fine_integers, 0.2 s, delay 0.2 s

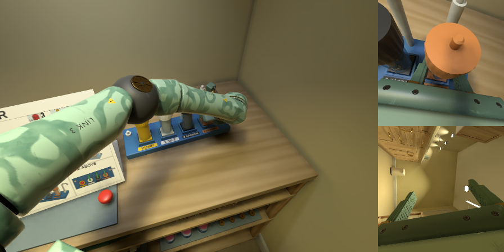R -191 -203 744, -79 54 29, 0 -47 88, 110. L 669 137 944, 56 46 -69, 63 -77 0, 46. Base. Camera 126 27 1424, 67 23 -71, 33 -94 0
-19093,-20347,74408,10416,-12706,-21268,11000,66861,13667,94377,-25079,-8950,-10791,4587,0,0,0

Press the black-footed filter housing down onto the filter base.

-19068,-20336,74432,10408,-12705,-21269,11000,66356,13187,94373,-25070,-8941,-10806,6791,-3,3,2
